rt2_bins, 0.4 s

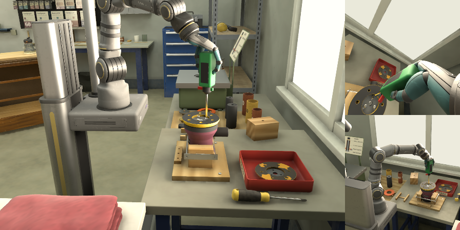R 439 -258 325, 5 0 -100, 90 -43 5, 36, tips 13 13 104, 17 62 105, 4 61 105. Base. Camera 397 -1211 521, -7 94 -34, 100 7 -2

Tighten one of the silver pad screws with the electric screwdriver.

0 128 127 127 128 128 128 188 128 128 128 128 127 128 128 130 130 128 128 128
